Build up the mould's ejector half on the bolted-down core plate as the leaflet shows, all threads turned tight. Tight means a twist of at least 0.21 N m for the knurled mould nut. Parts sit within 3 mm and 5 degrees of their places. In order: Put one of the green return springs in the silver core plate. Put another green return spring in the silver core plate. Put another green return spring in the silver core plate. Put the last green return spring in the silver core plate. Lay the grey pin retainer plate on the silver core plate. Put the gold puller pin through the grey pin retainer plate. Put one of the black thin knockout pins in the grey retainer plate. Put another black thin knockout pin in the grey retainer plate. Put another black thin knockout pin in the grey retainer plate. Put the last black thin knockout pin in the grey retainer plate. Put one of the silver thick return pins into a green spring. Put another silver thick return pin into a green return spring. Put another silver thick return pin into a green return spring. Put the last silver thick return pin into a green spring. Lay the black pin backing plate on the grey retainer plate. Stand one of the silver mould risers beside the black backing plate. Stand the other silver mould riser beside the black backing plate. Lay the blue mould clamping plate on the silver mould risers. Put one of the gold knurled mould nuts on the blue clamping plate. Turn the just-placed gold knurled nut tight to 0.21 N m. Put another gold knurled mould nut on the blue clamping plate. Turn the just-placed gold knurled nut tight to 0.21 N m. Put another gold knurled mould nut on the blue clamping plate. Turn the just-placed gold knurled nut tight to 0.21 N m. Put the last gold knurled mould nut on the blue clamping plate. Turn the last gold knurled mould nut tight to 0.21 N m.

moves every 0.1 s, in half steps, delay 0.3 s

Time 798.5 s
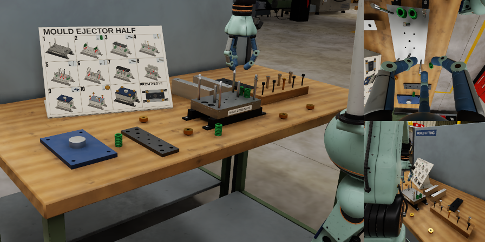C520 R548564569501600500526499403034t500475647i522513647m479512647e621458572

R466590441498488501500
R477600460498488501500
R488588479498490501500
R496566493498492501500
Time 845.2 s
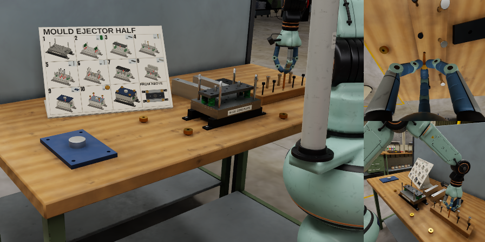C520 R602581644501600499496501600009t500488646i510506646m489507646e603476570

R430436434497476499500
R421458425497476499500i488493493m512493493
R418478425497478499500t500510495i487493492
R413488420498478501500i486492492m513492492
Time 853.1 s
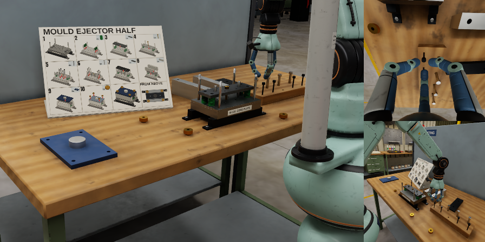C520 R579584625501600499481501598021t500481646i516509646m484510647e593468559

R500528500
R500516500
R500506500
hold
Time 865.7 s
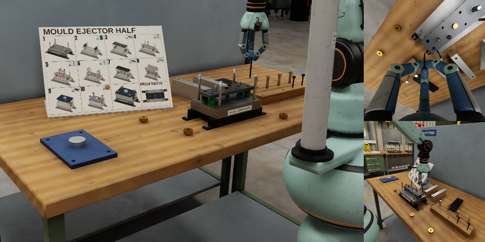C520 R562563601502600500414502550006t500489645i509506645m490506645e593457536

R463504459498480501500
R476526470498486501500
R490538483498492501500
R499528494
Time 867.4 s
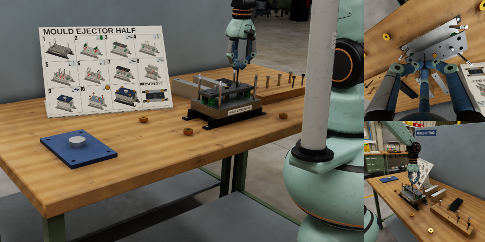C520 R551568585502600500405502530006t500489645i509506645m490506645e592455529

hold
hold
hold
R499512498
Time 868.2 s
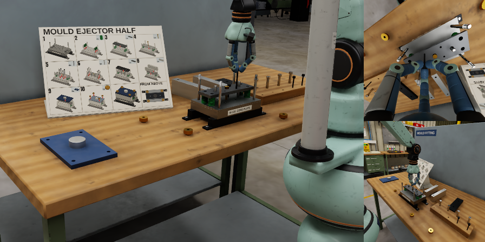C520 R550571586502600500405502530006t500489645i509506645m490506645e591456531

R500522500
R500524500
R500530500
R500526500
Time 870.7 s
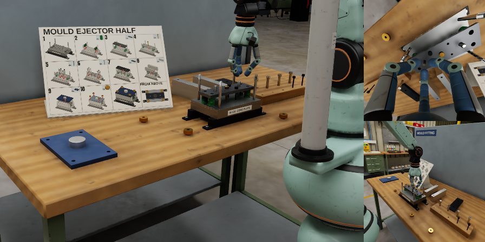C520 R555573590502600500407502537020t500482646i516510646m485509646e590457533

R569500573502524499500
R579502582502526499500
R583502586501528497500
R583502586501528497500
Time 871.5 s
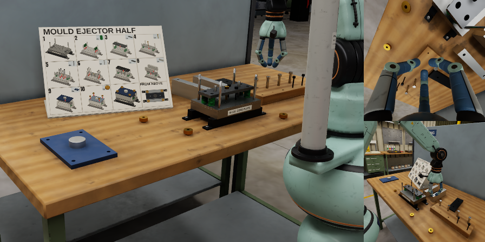C520 R585572622501600499426502567021t500481646i516510646m484509647e596462550

R568504572502522499500
R562510564502522499500
R555520556502520499500
R549532550502518499500
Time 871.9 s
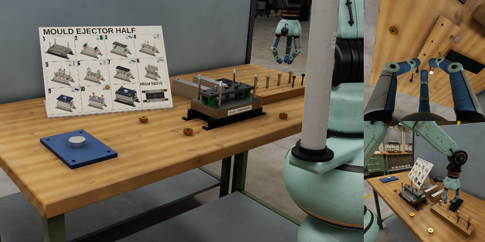C520 R602573641501600498441502580021t500481646i516510646m483509647e602470563

R531546535502516499500
R515552519502512499500
R506534506
hold
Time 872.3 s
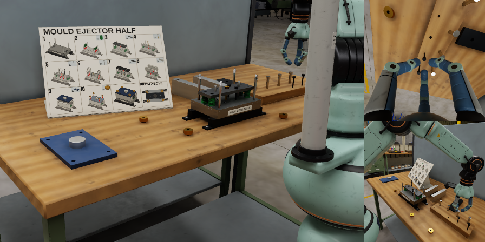C520 R614578652501600498453502588021t500481646i516510646m483509647e608479574

hold
hold
hold
R498514501
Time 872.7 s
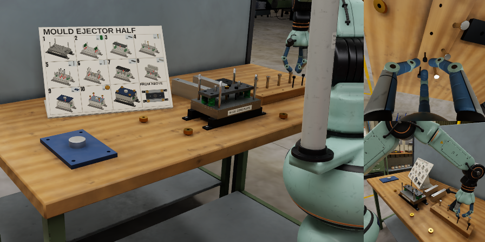C520 R615584654501600499456502590021t500481646i516510646m483509647e609483578

R498526501
R498532501
R500528500501500502500
R499518498
hold
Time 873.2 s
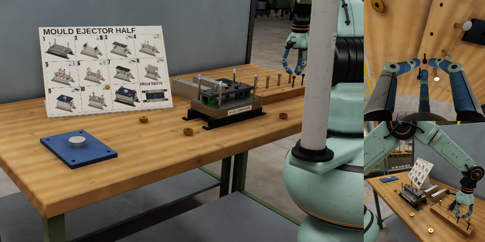C520 R615587654501600499456502590021t500481646i516510646m483509647e609484578

hold
hold
Rt500504500i497498500m505498500
hold
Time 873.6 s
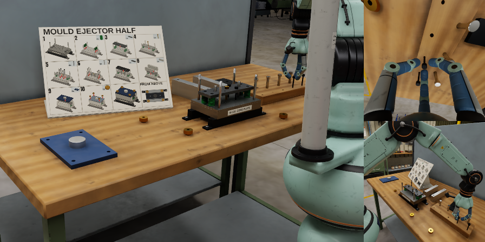C520 R614591654500600499456501590021t500481646i516510646m483509647e609485580

Ri497498501m505498500
Rt500504501i496498501m504498500
Rt500502499i497498498m504497498
Rt500511495i485491491m515491491
Rt500503499i495497498m504497498
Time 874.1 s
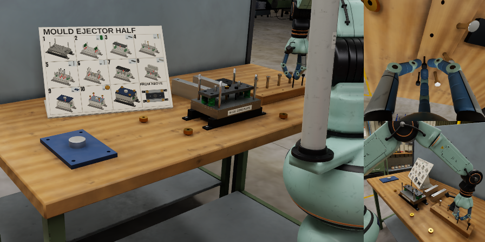C520 R614591654500600499456501590014t500485646i514508647m488508647e609485580

Rt500508497i490494495m509495495
Rt500514493i482490489m517490489
Rt500516491i479488486m520489486
R500486500t500514492i482490488m517490488
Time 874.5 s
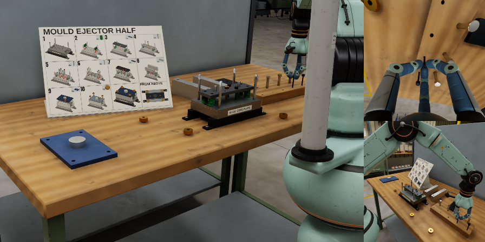C520 R614591654500600499456501590007t500488646i511506646m491505646e609485580

R500460500t500512493i484491490m515491490
R495442496t500511494i485492491m514492491
R486438487500494500500i486492492m514492492
R474450478499490498500t500510495m513493492
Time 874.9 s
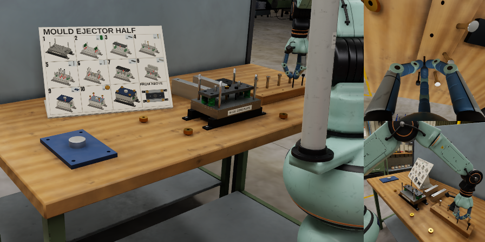C520 R614590654500600499456501590006t500489646i510506646m491505645e609484579

R462462469499490498500
R453474462498488501500
R449480458498488501500i487492492m512493492
R441484453500486500500
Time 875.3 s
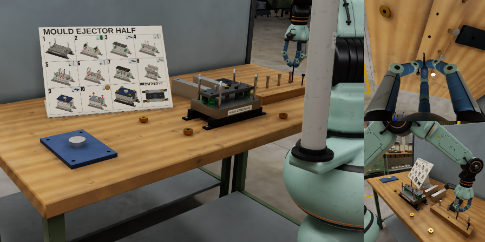C520 R611577651501600499453501588006t500489646i510506646m491505646e607478573

R428484442500484500500i488493493m512493493
R417480430497480499500t500509495
R413478427497480499500
R409478425498480501500
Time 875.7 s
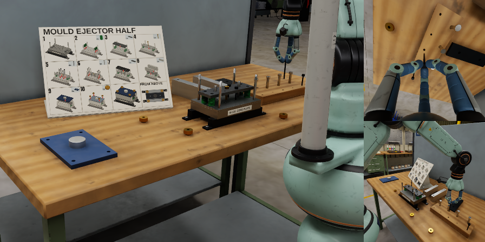C520 R600573642501600500445501583006t500489646i510506646m491505646e602471565

R410480427498480501500
R409480425498478501500t500510495i487492492m513493492
R408480426498478501500
R410478427498480501500
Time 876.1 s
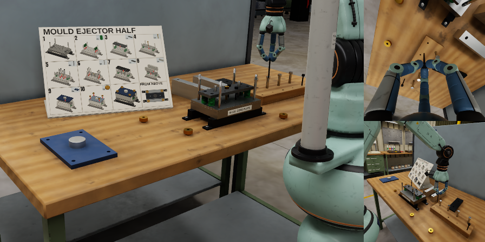C520 R581568626502600499433502574006t500488646i510506646m491505646e596464552

R409478425498480501500
R415480431498480501500
R422482436498482501500
R432486444498484501500
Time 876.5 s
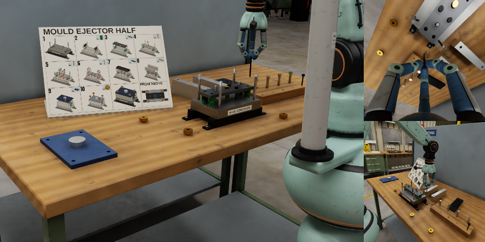C520 R562564609502600500422502562006t500488646i510506646m491505646e591459541

R445490455498488501500
R451498461498490501500
R454506464498490501500
R464520470498490501500
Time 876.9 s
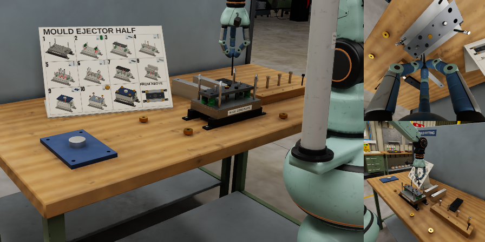C520 R545560595503600500414502551006t500488646i510506646m491505646e589457534

R481538479498494501500
R494536490
R498518497
R500504500500498500500
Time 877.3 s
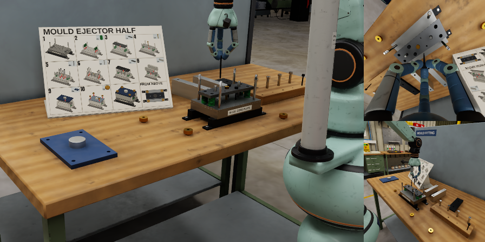C520 R536562587503600500410503544006t500488646i510506646m491505646e586457532

hold
hold
hold
R498504492
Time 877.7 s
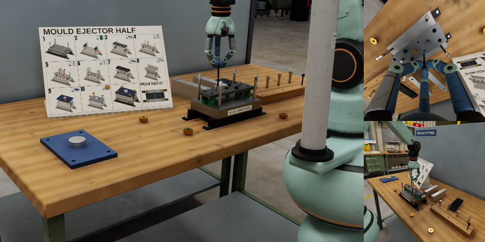C520 R535566586503600499410503543006t500488646i510506646m491505646e584458534

R497508486
R499506489
R501504497
R500504500
R499506503
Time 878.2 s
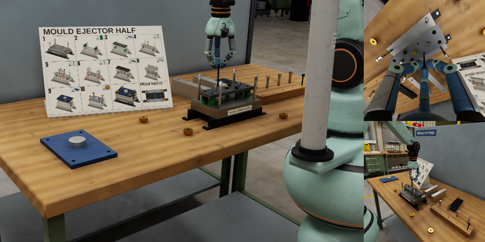C520 R534567584503600499410503543006t500488646i510506646m491505646e584458533

R498506501
R500506500
hold
hold
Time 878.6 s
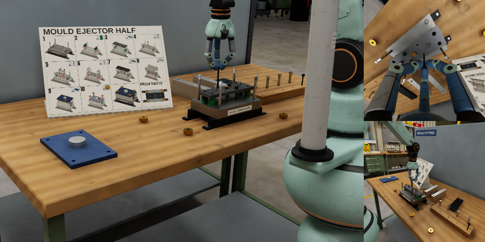C520 R534568584503600499410503542006t500488646i510506646m491505646e584458533

hold
R503512501498500504500
R506526503495500507500
R505534504
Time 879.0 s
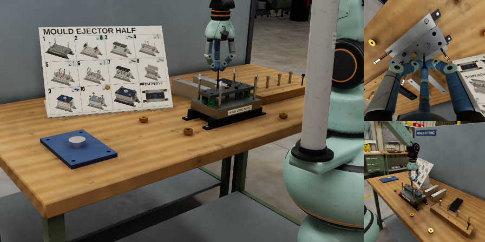C520 R534569584503600499410503543006t500488646i510506646m491505646e584458534

R501536502
R499530498
R500522500i486492492m512492493
R500522500
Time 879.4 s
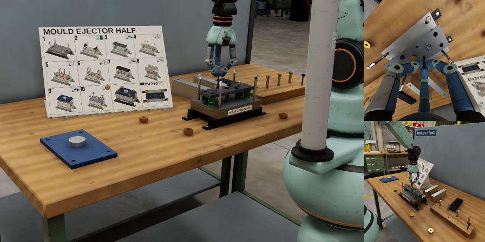C520 R535575584500600497410501543006t500488646i510506646m491505646e583459536

R500528500
R500526500
R500518500
R500508500
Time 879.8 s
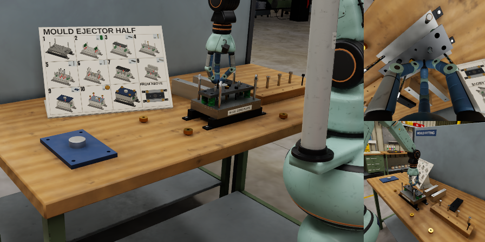C520 R535580584500600497409501543006t500488646i510506646m491505646e580461538

Ri487493492
hold
hold
Rt500505498i494496497m506496497
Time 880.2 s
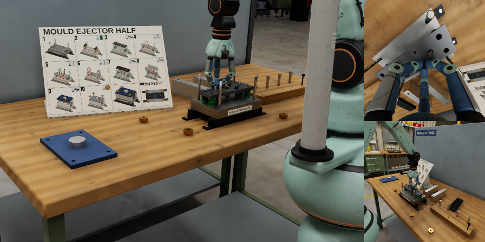C520 R535584584500600497409501543006t500488646i510506646m491505646e579462540

Rt500499500i500499500m501500500
Rt500498500i502501500m498501500
Rt500496500i503502500m496502500
Rt500495500i505503500m494504500
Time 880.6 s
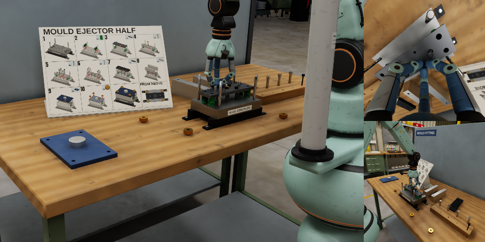C520 R535584584500600497409501543007t500488646i510506646m490505646e579462540

Rt500495500i505503500
Rt500497500
hold
R500486500
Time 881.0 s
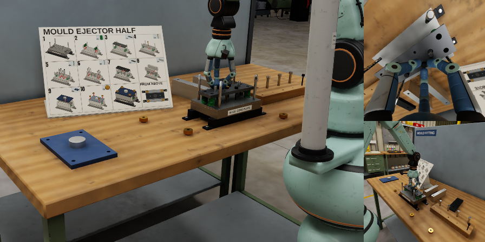C520 R535584584500600497409501543017t500483646i514508647m486508646e579462540

R500460500500502500500
R509444508500508500500
R526442522500518500500
R544454537500524500500
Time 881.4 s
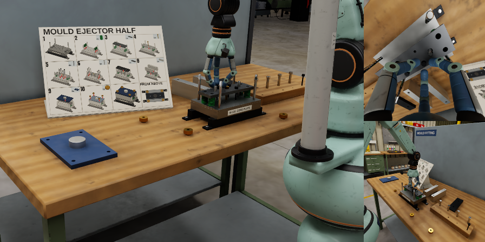C520 R535581585500600497410501543022t500481646i517510647m484509646e579462540

R556472546500526500500
R566488555499528498500
R570498559501528497500
R576504565501530497500
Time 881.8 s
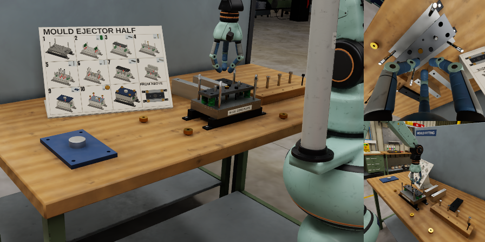C520 R542570590499600497416500555022t500481646i517510647m484509646e586459536

R583506573502534499500
R590506578502536499500
R593506579502536496500
R591506575502536496500
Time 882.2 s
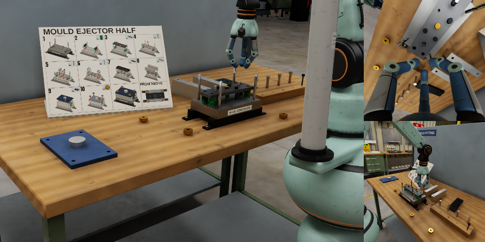C520 R557570604499600497431501572022t500481646i517510647m484509646e590459540

R591506575501536497500
R592506577501538497500
R590506578502536499500
R590506578503536498500
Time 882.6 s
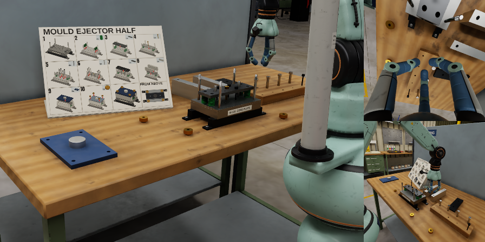C520 R577571621499600498453501588022t500481646i517510647m484509646e594462549

R589508576502536496500
R588506574501536497500
R584506572502534499500
R576508565502530499500
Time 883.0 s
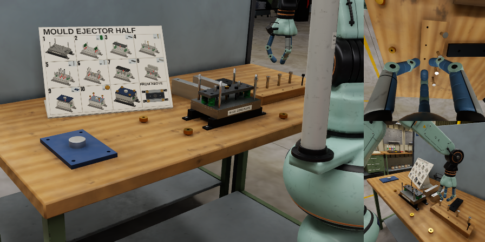C520 R597572638499600498480501598022t500481646i517510647m484509646e601468561

R566508555501526497500
R558514550501524497500
R553526546502524499500
R543538535502522499500
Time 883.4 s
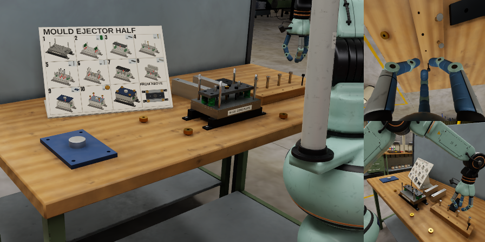C520 R615574653500600498505502600022t500481646i517510647m484509646e608478573

R526548522502516499500
R510540510502510499500
R502520503
hold
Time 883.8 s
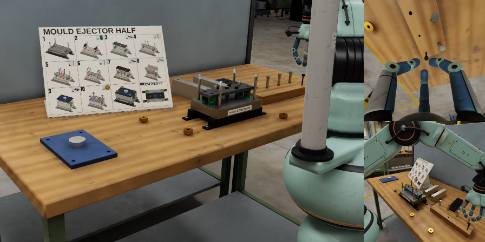C520 R625580662500600498522502598022t500481646i517510647m484509646e614488582

hold
hold
hold
R500514500
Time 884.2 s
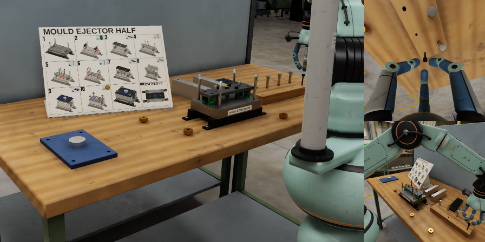C520 R626584663500600499525501597022t500481646i517510647m484509646e615491584

R498526501
R498532501
R498528501
R500516500502500499500
hold
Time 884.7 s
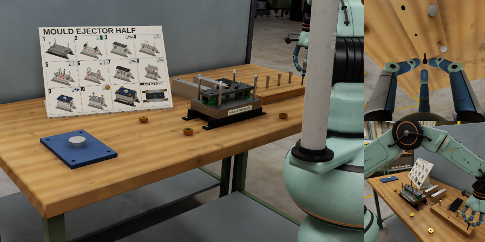C520 R626587663500600499525501597022t500481646i517510647m484509646e615492585

R500500500
hold
Rt500504500i496498500m504498500
hold
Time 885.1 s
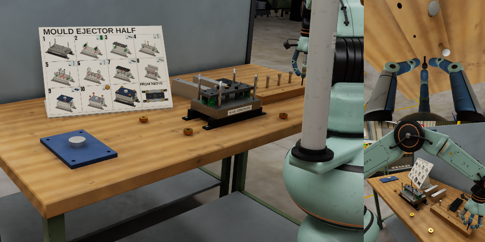C520 R626591663501600499525501597022t500481646i517510647m484509646e615493585

Rt500504500i496497500m504498500
Rt500504500i496497500m504498500
Rt500502499i496498498m503498498
Rt500511494i485492491m515491491
Rt500503499i495497498m504497498
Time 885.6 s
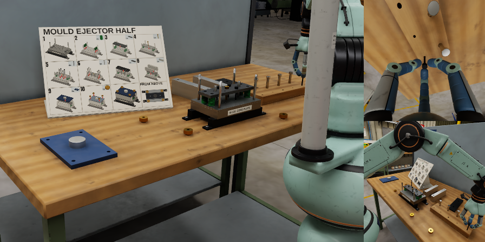C520 R626591663501600499525500597014t500485646i513508647m487508646e615493585

Rt500509496i488493493m512493493
Rt500517491i479488485m522488485
Rt500522487i473485479m527485479
R500496500t500520488i476486481m525486481
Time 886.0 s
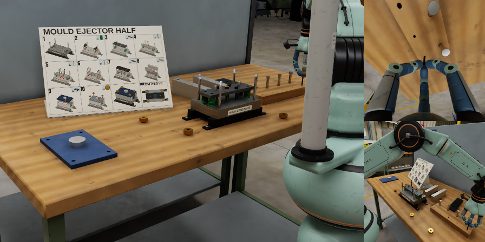C520 R626591663501600499525500597007t500488645i510506645m490505645e615493585

R500474500t500518489i477486483m523487483
R499450498t500517490i479487484m522488484
R492440491500498500500t500516490i480488485m521489485
R482444480t500516491i480488486m521489486
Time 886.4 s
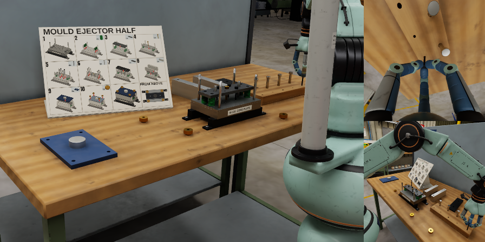C520 R626591663501600499525501597005t500489645i509505645m491505645e615493585

R469456469498496501500t500515491m520489486
R458470459497494499500
R454480455499494498500
R449484451500494500500
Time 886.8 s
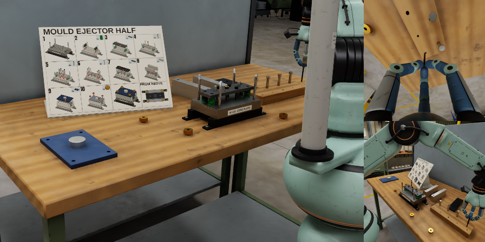C520 R624579661501600500524500597005t500489645i509505645m491505645e613486581

R438484439498494501500i481488487
R426482427498492501500
R419482422498492501500
R414482418498492501500
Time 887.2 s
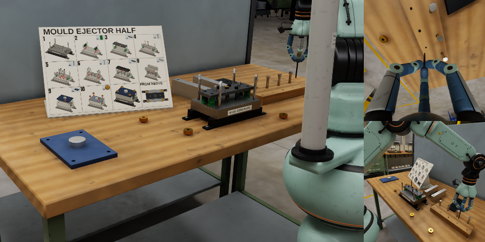C520 R614574651501600500519500598005t500489645i509505645m491505645e608477572

R417482418498490501500
R417482418498490501500
R417482418497492499500
R416480417497492499500
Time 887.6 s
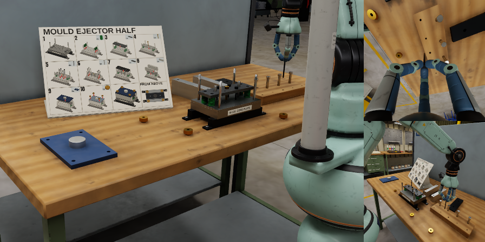C520 R597570634501600499514500599005t500489645i509505645m491505645e601467559

R416480417498490501500t500515492m519489487
R416482417498490501500
R417482418497492502500
R415482419497492502500m519490487
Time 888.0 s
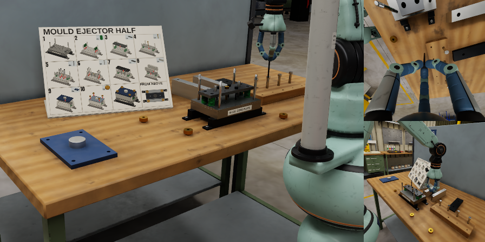C520 R579566616502600499507501600005t500489645i509505645m491505645e596460544

R423484424498492501500i482489488
R432486433498492501500
R444488446497494502500t500514492m518490488
R452494456497494502500
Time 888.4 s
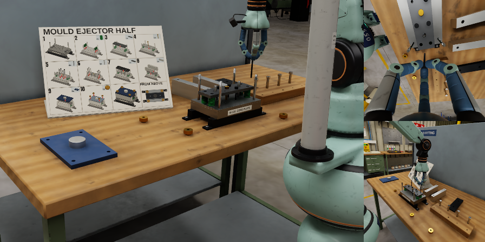C520 R561562598502600499500501600006t500489645i509505645m491505645e594456532

R456504458498496501500
R459514461498496501500
R470528471
R483540487
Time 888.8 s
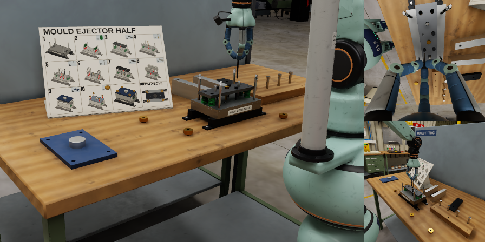C520 R549560585503600498494502600006t500489645i510505645m491505645e594454526

R493528495i483489489m517490489
R497508499501498502500
R500500500
R500500500500500500500
